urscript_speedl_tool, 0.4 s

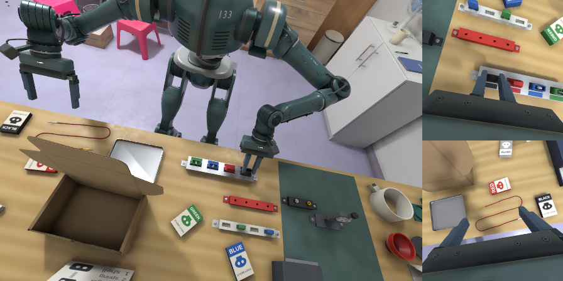R -378 495 397, -6 87 -49, -99 0 12, 110. L 251 616 275, -7 86 -51, -99 0 13, 25. Base. Camera 676, 15 84 52, 98 -18 0

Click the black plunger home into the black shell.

speedl(in_tool([0.000, 0.000, 0.000, 0.00, 0.00, 0.00]), a=5) # right
rq_move(0) # right
speedl(in_tool([-0.012, 0.000, 0.020, 0.00, 0.00, 0.00]), a=5) # left
rq_move(255) # left
set_base([0.000, 0.000, 0.000])
